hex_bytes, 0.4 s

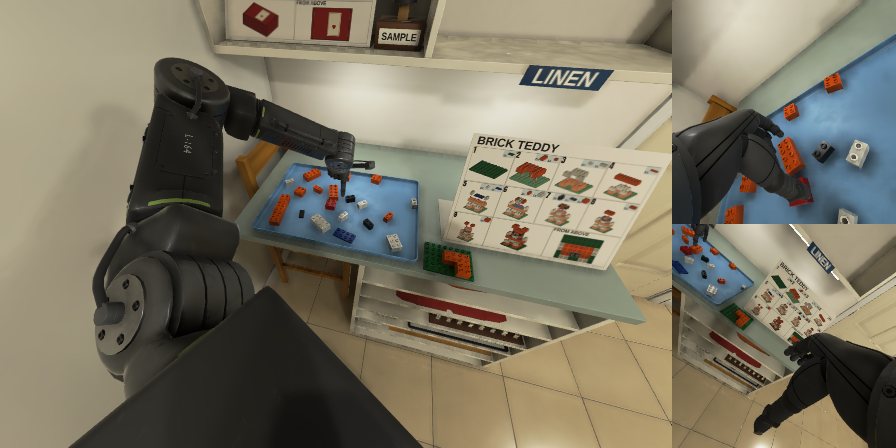R 379 245 -23, 0 100 0, 34 0 94, 81, tips 13 -10 103, 18 89 104, 3 90 105, -11 90 102, -24 88 86. L 19 458 571, 0 100 -1, 3 -1 -100, 49, tips 13 3 104, 13 -81 106, 5 -36 62, -8 -34 55, -18 -32 50. Base. Head 43 49. Camera 540, 0 75 66, 100 0 0

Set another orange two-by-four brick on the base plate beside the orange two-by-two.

8058027FF80080080000080080080080080080080080080080080080080080080073A6C28C380080081665E800800800800800800800800800800800800800800800800800800800800
